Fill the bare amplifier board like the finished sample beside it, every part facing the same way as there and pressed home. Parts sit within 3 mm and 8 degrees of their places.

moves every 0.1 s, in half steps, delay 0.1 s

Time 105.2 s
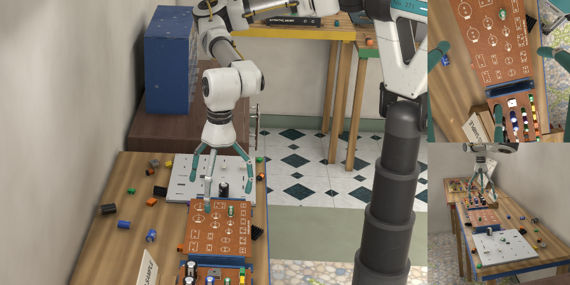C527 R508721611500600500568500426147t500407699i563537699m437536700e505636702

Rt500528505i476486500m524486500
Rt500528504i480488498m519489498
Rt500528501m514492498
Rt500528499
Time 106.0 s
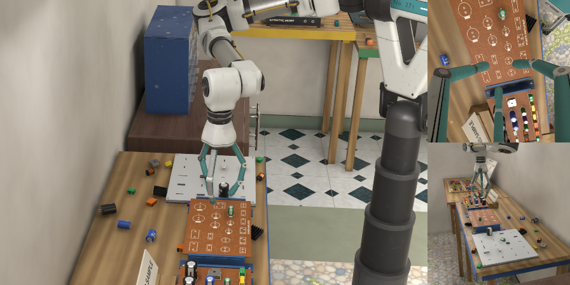C527 R508721611500600500568500426046t500480703i529517700m471517700e505636702

Rt500525491
Rt500524489
Rt500524487
Rt500522486
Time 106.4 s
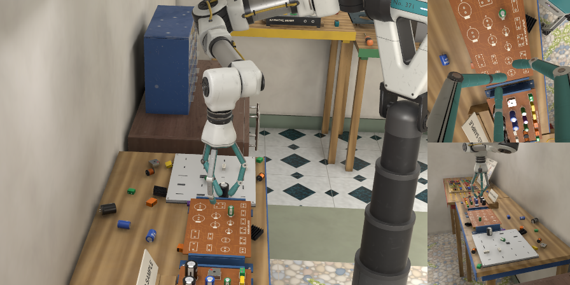C527 R508721611500600500568500426041t500513690i529517700m471517700e505636702

Rt500521485
R502498501t500520483
Rt500514486
hold
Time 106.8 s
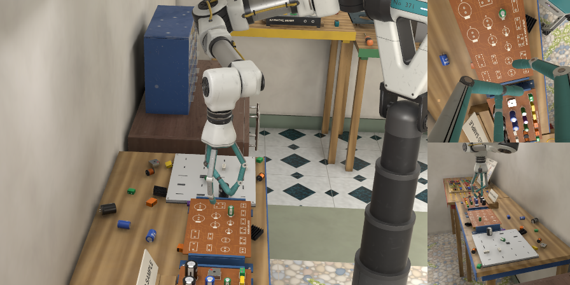C527 R508721611500600500568500426060t500541669i529517700m471517700e505636702

hold
R510496503497486505500
R520496509494472510500
R538496519491454520500
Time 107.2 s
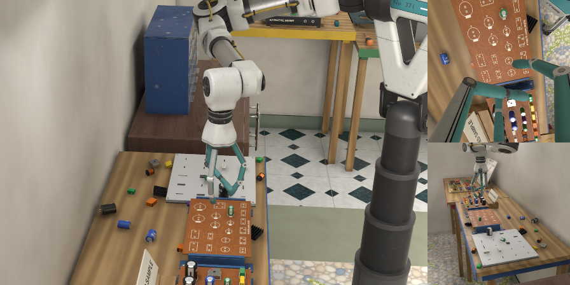C527 R509721611499600499570500429062t500545664i529517700m471517700e505636702

R551500527491440527500
R568510534492428535500
R578522537494420538500
R578538528497416542500
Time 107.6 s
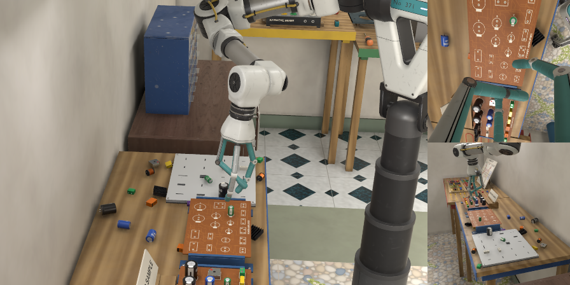C527 R516722615484598492590511458062t500545664i529517700m471517700e507637708

R572554515501416547500
R571572513506420547500e519554495
R575584522508426546500e524562490
R580588541509434544500e528564500
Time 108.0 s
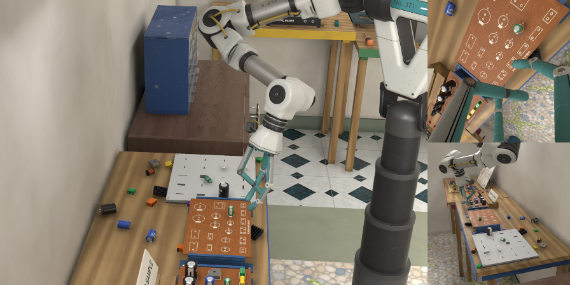C527 R527732618465592481593536504062t500545664i529517700m471517700e510645710

R582588558510444540500e531564506
R571586554509452537500e531560502
R552584538509458533500e528552491
R532574520509466528500e523544488
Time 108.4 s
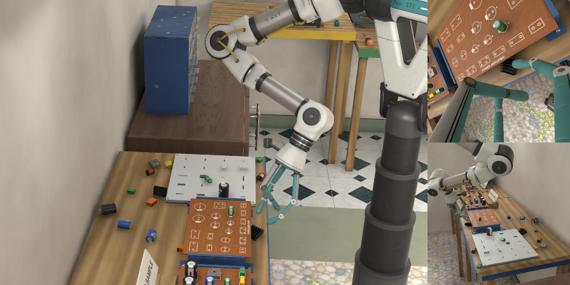C527 R538747626452584473576555536062t500545664i529517700m471517700e515656709

R517560510509474521500e522536494
R509538505505484512500
hold
R502504501501498503500
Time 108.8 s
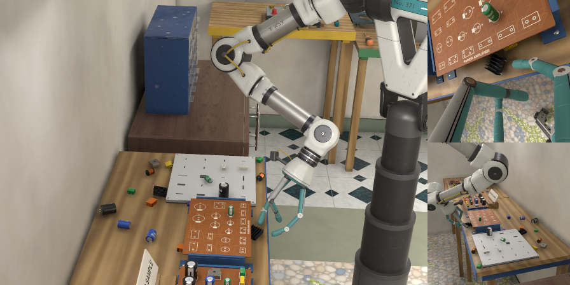C527 R541756628447579469563561548062t500545664i529517700m471517700e519663707

hold
R503498499
hold
hold
hold
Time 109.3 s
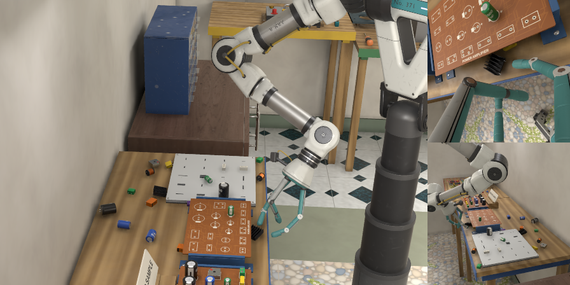C527 R541757628447579469562561549062t500545664i529517700m471517700e519664707

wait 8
R495498497
R489498496
R482498495
R484498496
R482498495
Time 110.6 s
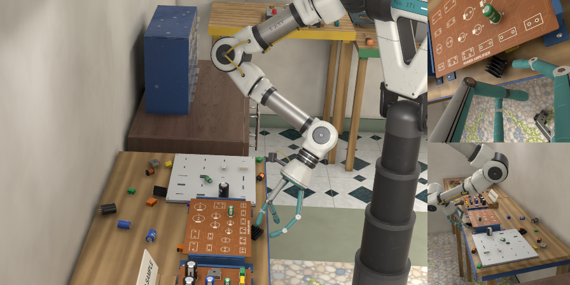C527 R539757628447579469562561549062t500545664i529517700m471517700e519663707

R481498494
R485498494
R490498497
R497498498
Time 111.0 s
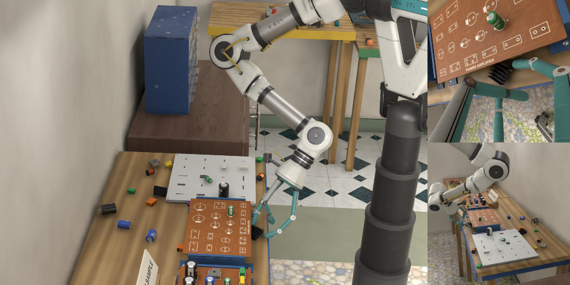C527 R536757627447579469562561549062t500545664i529517700m471517700e518661708

hold
hold
hold
Ri495497502m505497502
hold
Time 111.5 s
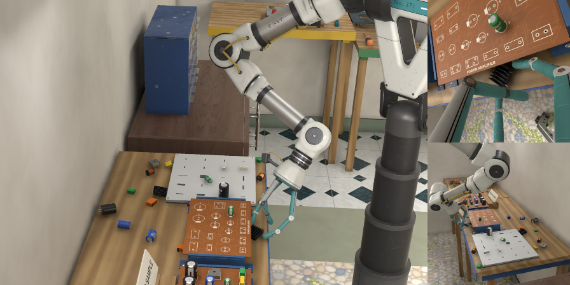C527 R535757627447579469562561548062t500545664i529516700m471517700e518661708

Ri495497501m506497501
Ri492496500m508496500
Ri492496500m508495500
Ri492496500m508495500
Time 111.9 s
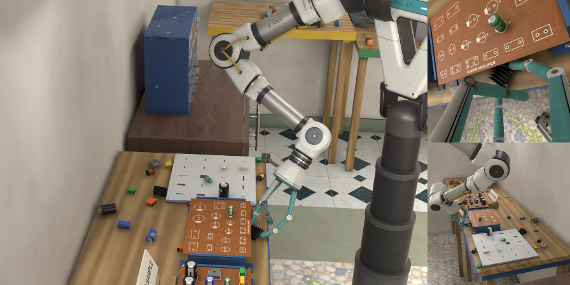C527 R535757627447579469562561549053t500545664i523513702m477513702e518661708

Ri490496499m510496499
Rm510498498
Ri490498498m510499498
hold
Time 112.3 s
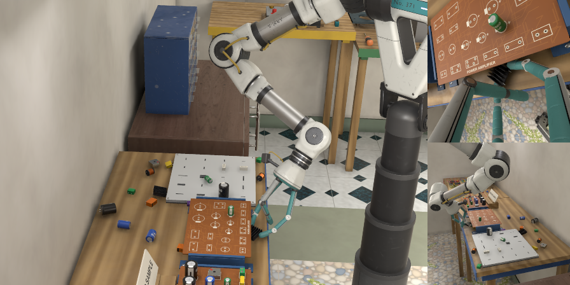C527 R535757627447579469562561549050t500545664i522510703m477510703e518661708

hold
R512498502
R524496507
R536496509
R540494511
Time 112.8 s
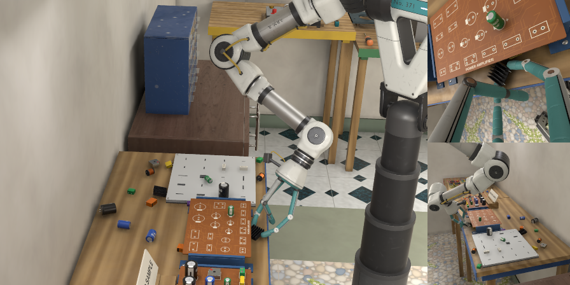C527 R537757627447579469562561549050t500545664i522510703m477510703e518662708

R539494508
R532496509
hold
R510498503
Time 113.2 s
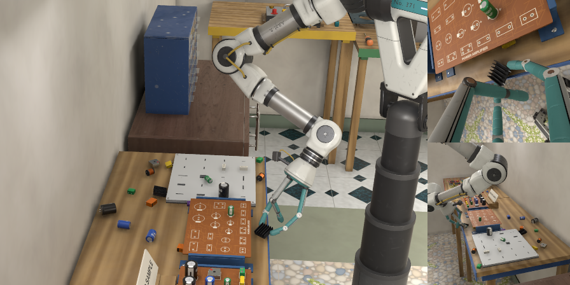C527 R543756629447579469562561549050t500545664i522510703m477510703e520665707

hold
hold
R523490508
R540480515498502499500
R541454521498508495500e500498512
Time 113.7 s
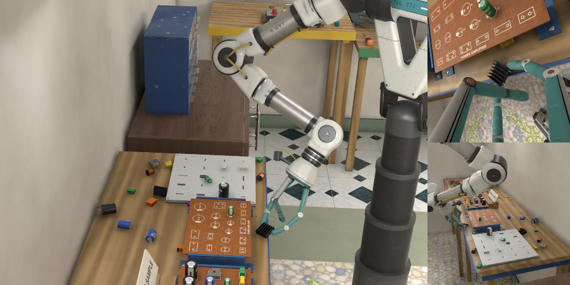C527 R544756629447579469562561548050t500545664i522510703m477510703e520665707

R521428519500518488500
R478414499500536479500
R437416478500552472500
R406424475499560469500
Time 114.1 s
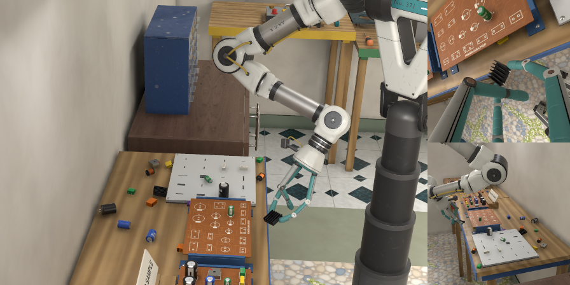C527 R547747632449582473571557542050t500545664i522510703m477510703e520664709

R393434490500564472500
R397440524500566475500
R407448558504570477500
R422456585505572480500e488426574
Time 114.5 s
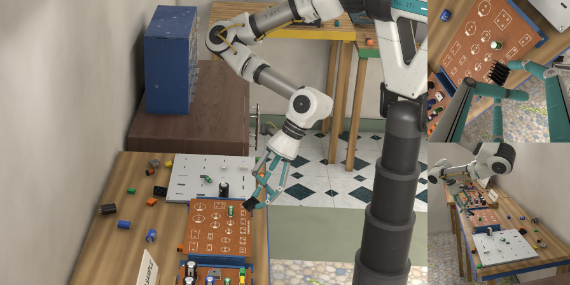C527 R531736632457590490589544512050t500545664i522510703m477510703e514653713

R434462600507574483500
R450468609510574487500
R461474614512576491500
R473482616515578494500
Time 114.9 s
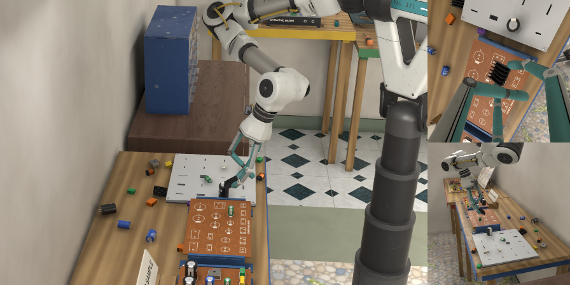C527 R519730649468594510590534473050t500545664i522510703m477510703e513642725

R479488614517580498500
R465496602521580503500
R446504587524582507500
R426516573528582511500
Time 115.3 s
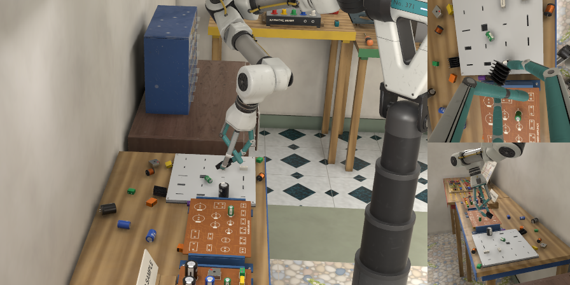C527 R514728670480593531570536438050t500545664i522510703m477510703e515636734

R418528564530580517500e490506473
R416546558530576519500
R422562557531568522500
R437576547522548517500
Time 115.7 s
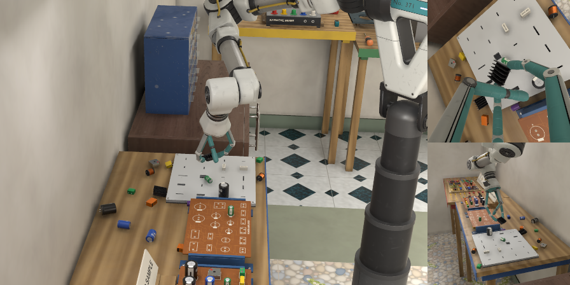C527 R501732683493585553532552421050t500545664i522510703m477510703e513637730

R454582536
R474576522
R489564512
R497540505
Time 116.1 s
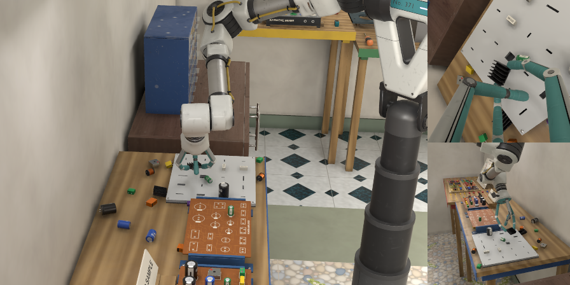C527 R492745691500579562511561422050t500545664i522510703m477510703e513644724

hold
hold
hold
hold
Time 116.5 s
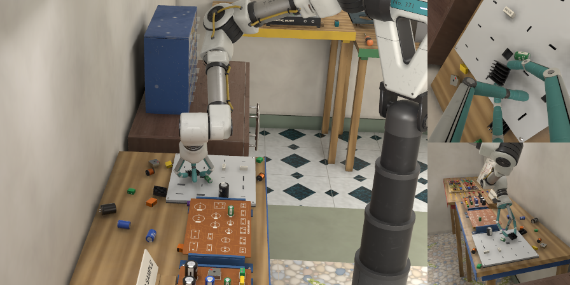C527 R492750691499579562511561422050t500545664i522510703m477510703e514646723

R503508499504494500500
R503516499510490499500
R503520499510490499500
R503516499
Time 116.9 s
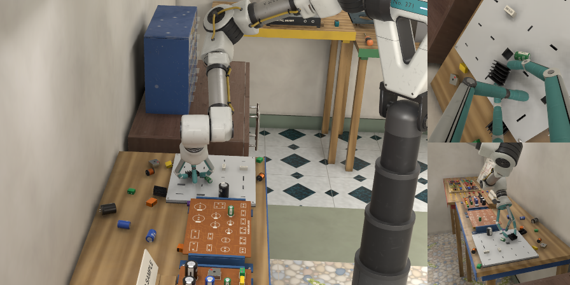C527 R491752691498578563513563423050t500545664i522510703m477510703e514647721

hold
hold
hold
hold
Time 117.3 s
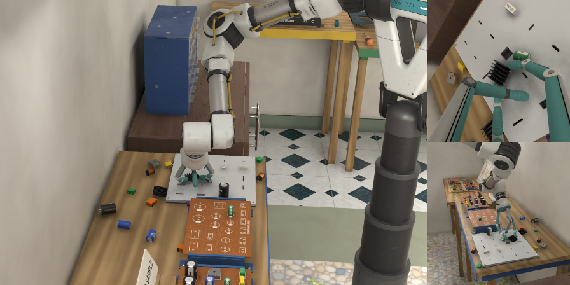C527 R491754692496576565515565425050t500545664i522510703m477510703e514649719

Rt500490509i507504500m493504500
Ri508505500m492505500
Rt500490509i508505500m492505500
Rt500493507i503502500m495503500
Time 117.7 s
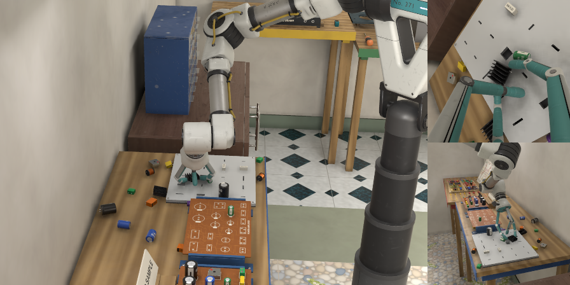C527 R491754692496576565515565425052t500537671i527513703m473512703e514649719

Rt500495506i498499500m498503500
Rt500497504m500503499
Ri497498500m503502500
Rm505502500
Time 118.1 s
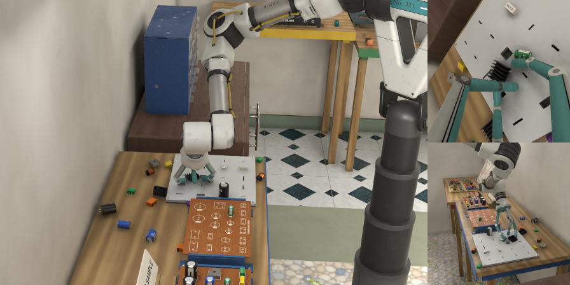C527 R491754692496576565515565425050t500530679i528514703m471514702e514649719

Rm506500501
Rm506499501
Rm503498502
Rm499498501
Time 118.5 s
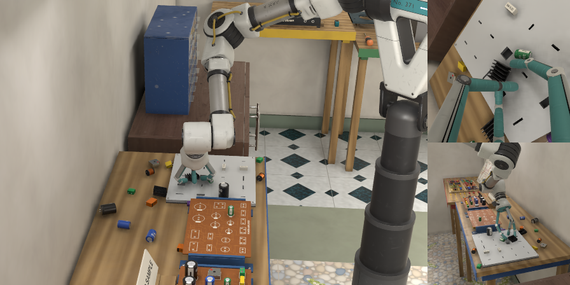C527 R491754691496576565515565425045t500530679i526513703m477514702e514649719

Rm493499500
Rm492500499
R502488501i500501498m496503498
R503472499i501502498m499504498
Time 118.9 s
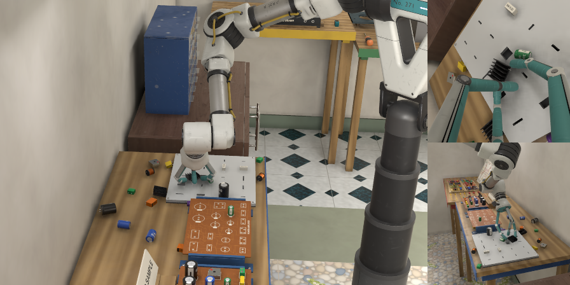C527 R491754692496576565515565425047t500530679i526513703m472512703e514649719

R503454499i501502498m501503498
R503442499m501501498
R503438502i500501499
R503444502
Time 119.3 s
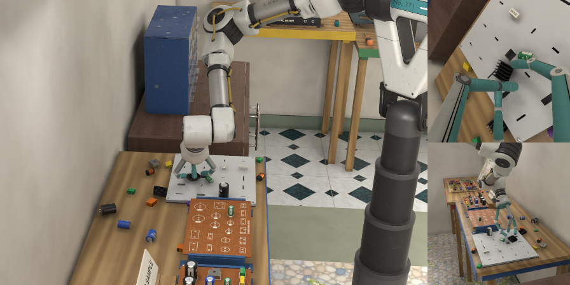C527 R491748691496576565515565425049t500530679i527515700m472515700e514646721

R502456501
Rm500501500
hold
hold
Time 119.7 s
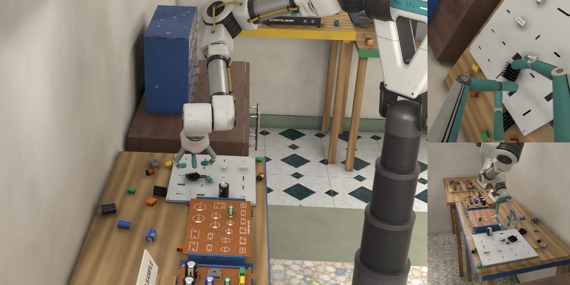C527 R491741692496576565515564425049t500530679i527516700m473515700e513643724

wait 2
Rt500505504i496498503m504497503
Rt500524503i487496508m513492509
Rt500540498i483496512m520487511
Rt500540490i474491509m524485508
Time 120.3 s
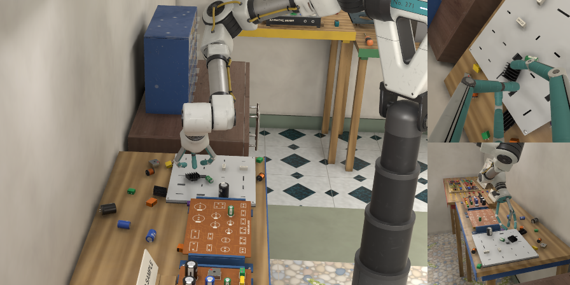C527 R491740692496576565515565425049t500538684i523514704m476513704e513643724

Rt500519494m517490503
Rt500510494i486494500
Rt500504497i495498499m503499500
Rt500494504i493495495m511496494
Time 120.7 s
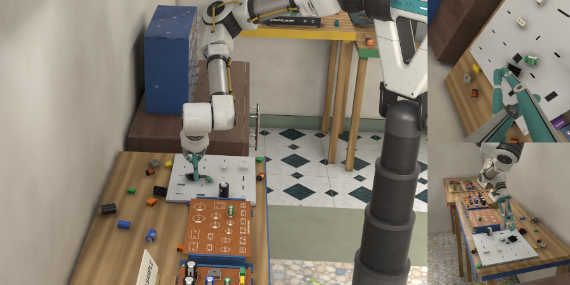C527 R491740692496576565515565425045t500574677i501508714m497499712e513643724

Rt500468518i501496480m500503482
Rt500440524i509498454m492508456
Rt500435519i517503443m481514445
Rt500462507i515503460m482513463
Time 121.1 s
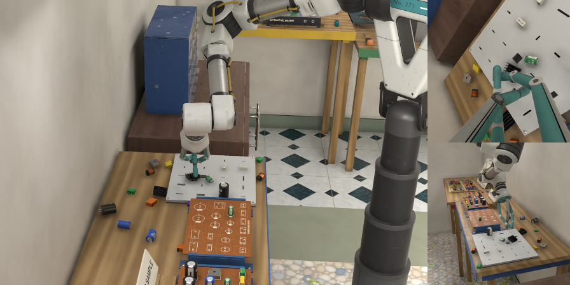C527 R491740692496576565515565425027t500544693i496505691m506493688e513643724

Rt500475506i506504480
Rt500489501i505502494m496505495
Rt500493500i503500494m497502494
hold
